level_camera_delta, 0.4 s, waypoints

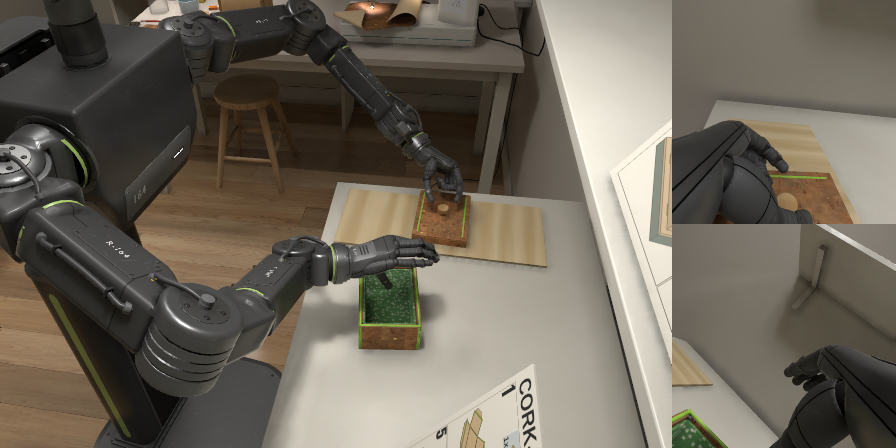R 102 677 657, 69 71 12, 70 -70 13, 81, tips 12 -10 103, 18 89 104, 3 90 106, -11 90 102, -23 85 87. L 205 734 913, -2 62 -79, -100 0 3, 25, tips 13 -13 104, 13 -65 106, 5 -37 62, -8 -34 55, -18 -32 50. Base. Camera 1602, -2 66 75, 100 3 0

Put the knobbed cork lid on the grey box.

R500500500t500500500i500499500m500500500r500500500l499502499 L499522500500500500494t500497500i500503499m500500500l501499500 B500500500
